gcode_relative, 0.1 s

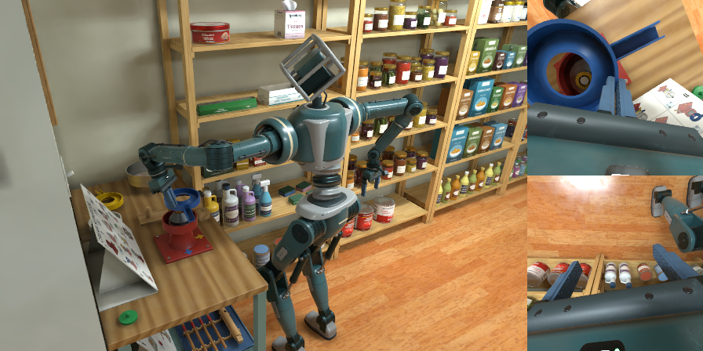R -4 -449 756, -1 0 -100, 0 100 0, 110. L 205 581 1000, -30 -17 -94, -51 86 1, 4. Base. Camera -937 1218 1751, 65 -62 -45, -69 -72 0

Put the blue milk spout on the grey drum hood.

T2 G91 G1 X-0.7 Y3.3 Z-10.1 A0.4 B-0.1 C1.6 S0.3
